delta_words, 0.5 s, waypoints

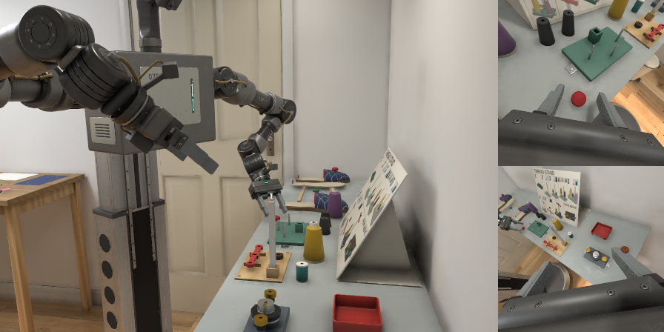R -97 119 726, 62 67 41, 51 5 -86, 110. L 81 431 1446, 33 68 -66, -90 0 -44, 62. Base. Camera 464, -1 18 98, 100 3 0

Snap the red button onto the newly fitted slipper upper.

R right 0 L down 15 tipaway 0 close 15 B500500500
